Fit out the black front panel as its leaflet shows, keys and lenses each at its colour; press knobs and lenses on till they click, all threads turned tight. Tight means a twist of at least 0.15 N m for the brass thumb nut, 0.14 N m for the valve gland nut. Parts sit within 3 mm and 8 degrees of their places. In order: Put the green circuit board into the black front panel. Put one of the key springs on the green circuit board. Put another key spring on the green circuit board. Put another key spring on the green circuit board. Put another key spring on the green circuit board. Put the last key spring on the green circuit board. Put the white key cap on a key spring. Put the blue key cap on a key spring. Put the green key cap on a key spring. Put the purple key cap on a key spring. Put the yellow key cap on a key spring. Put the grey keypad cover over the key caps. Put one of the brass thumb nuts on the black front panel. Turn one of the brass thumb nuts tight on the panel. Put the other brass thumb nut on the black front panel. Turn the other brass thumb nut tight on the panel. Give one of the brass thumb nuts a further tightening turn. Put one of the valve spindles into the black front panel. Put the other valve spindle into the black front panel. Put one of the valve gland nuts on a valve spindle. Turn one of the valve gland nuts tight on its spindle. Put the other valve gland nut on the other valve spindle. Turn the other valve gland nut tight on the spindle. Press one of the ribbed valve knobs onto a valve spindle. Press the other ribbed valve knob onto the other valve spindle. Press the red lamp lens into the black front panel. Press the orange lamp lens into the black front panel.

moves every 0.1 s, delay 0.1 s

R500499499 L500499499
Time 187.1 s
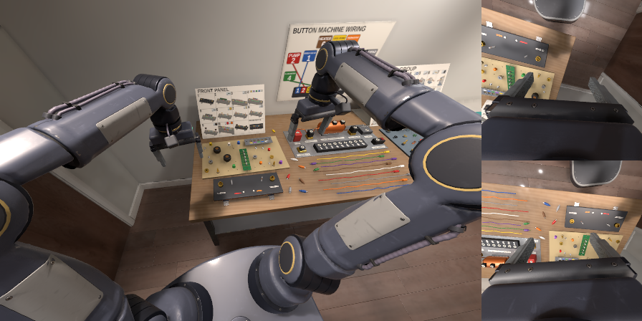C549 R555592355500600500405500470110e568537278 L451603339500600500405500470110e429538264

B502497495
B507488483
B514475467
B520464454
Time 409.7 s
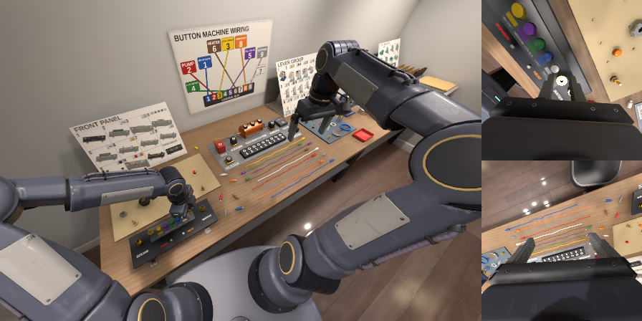C549 R555591356500600500405500470110e568537278 L447661318500600500506500600029e397558276

L500499499501466500500
L500499499500451499500
L500499499500447499500
L500500499500445500500e511491498
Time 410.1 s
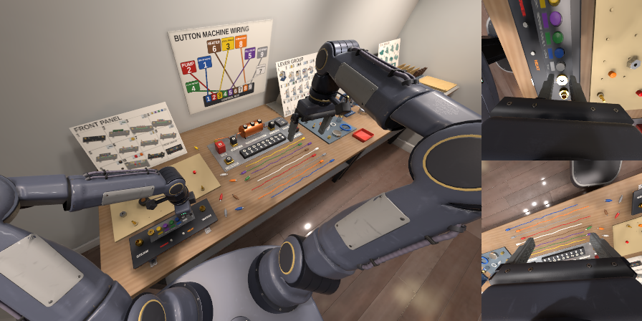C549 R555591356500600500405500470110e568537278 L447661318500600500445500584029e402554275

L500499499500446500500
L500499499500458500500
L500499499500480500500
hold
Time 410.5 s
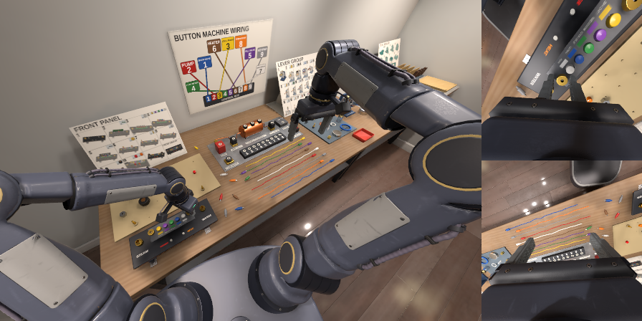C549 R555591356500600500405500470110e568537278 L447661318500600500408500540029e406551274

hold
L499500499500501500471
hold
hold
hold
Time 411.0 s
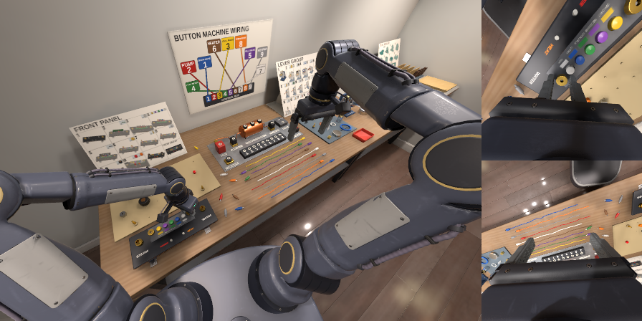C549 R555591356500600500405500470110e568537278 L446661318500600500408500540029e406551274

hold
hold
L500499499500509500500
L500499499500525500500
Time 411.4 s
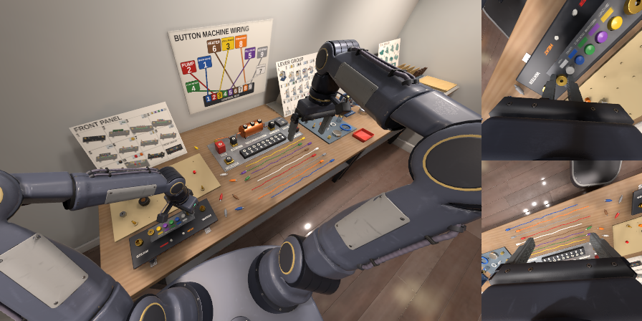C549 R555591356500600500405500470110e568537278 L446661318500600500409500541021e405551274

L500499499500537500500
L500499499500541500500
L501500499500533500500
L501500499500517500500
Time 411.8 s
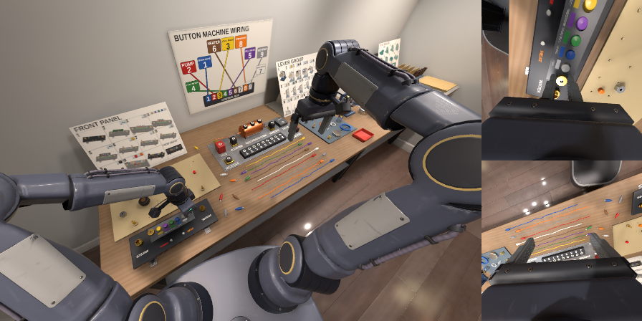C549 R555591355500600500405500470110e568537278 L446661318500600500441500580021e402554275

hold
hold
L500500499500517500500e492506501
L500500499500534500500
